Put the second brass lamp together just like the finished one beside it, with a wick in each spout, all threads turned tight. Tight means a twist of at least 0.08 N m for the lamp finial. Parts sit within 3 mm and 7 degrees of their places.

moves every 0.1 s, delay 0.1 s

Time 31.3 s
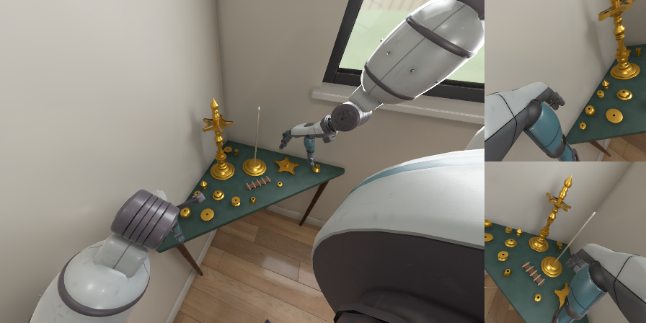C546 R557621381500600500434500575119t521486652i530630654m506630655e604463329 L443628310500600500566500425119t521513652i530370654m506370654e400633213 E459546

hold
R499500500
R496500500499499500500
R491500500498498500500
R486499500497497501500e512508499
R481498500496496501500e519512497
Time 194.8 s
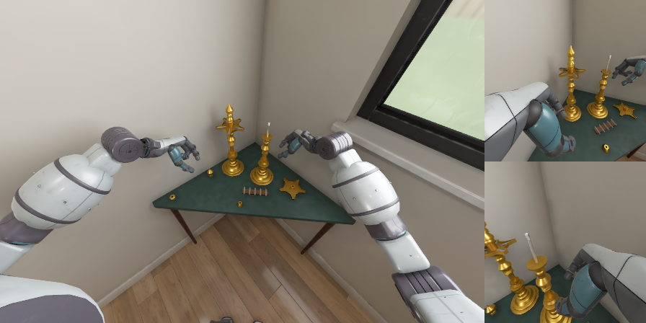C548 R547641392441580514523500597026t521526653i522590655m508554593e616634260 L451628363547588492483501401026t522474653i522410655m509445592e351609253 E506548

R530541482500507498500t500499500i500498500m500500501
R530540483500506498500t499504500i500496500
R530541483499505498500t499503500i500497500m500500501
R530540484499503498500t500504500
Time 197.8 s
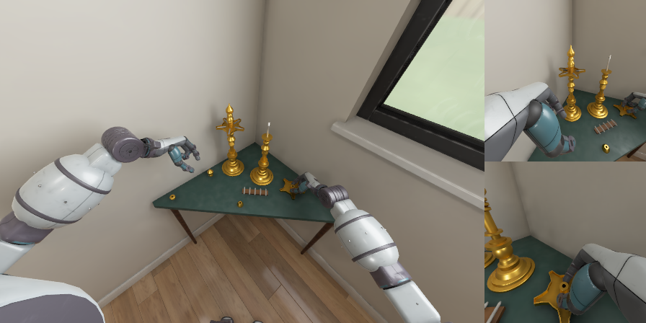C548 R569694379449583520536500593012t522535653i523581655m509554593e616642232 L451628363547588492483501401026t522474653i522410655m509445592e352609253 E506548

Rt499504500i500495500
Rt500504500i499500500
Rt500504500
Rt500504499i501493498
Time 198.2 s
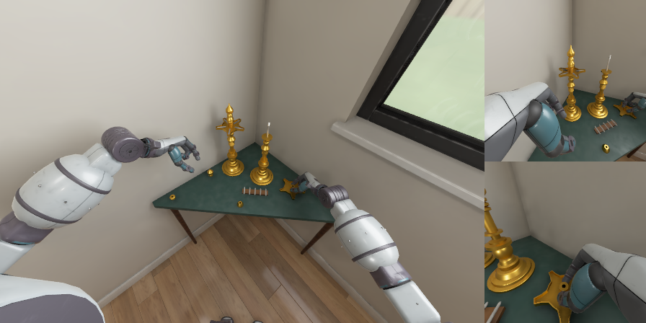C548 R569694379449583520536500593007t522539653i523578655m509554593e616642232 L451628363547588492483501401026t522474653i522410655m509445592e352609253 E506548

Rt501513496i503483495m500500497
Rt502521493i504474491m500499496
Rt502523492i504474490
Rt503524491i505474490m500500496
Rm500500496
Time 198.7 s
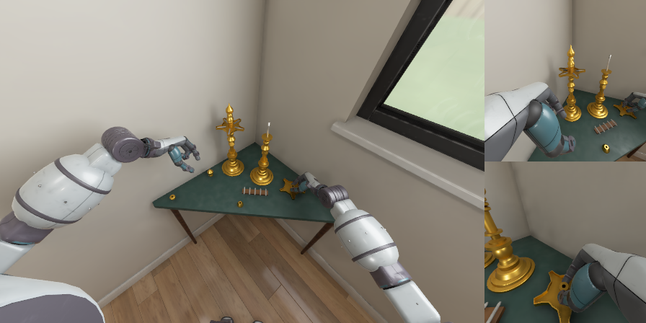C548 R569694379449583520536500593004t521540653i524575655m509554589e616642232 L451628363547588492483501401026t522474653i522410655m509445592e352609253 E506548

Rm500500496
Rm500500496
R500498500
R500492500t503523492m500500496
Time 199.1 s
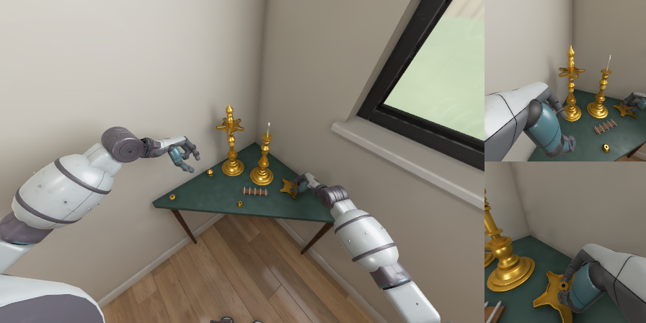C548 R569694379449584520536500593003t522541652i527575655m509554584e616642232 L451628363547588492483501401026t522474653i522410655m509445592e351609253 E506548

R499484499
R497469500500501500500m500501497
R495456499500501500500
R493447500t507523492m500501498
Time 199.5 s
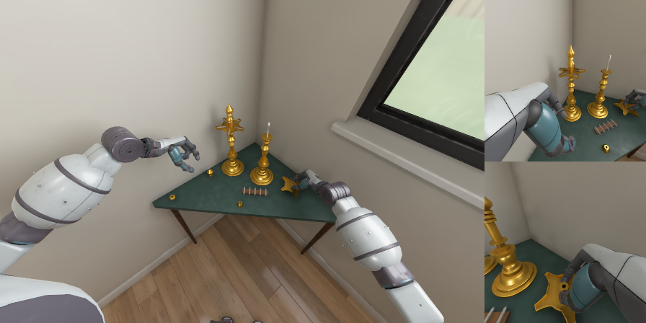C548 R568685379449584521537500593003t519541652i527575655m509554580e616642232 L451628363547588492483501401026t522474653i522410655m509445592e351609253 E506548

R492445500500501500500e508494508
R491445502500502500500e506494512
R490445503e504495516
R489444504500501500500e502495520
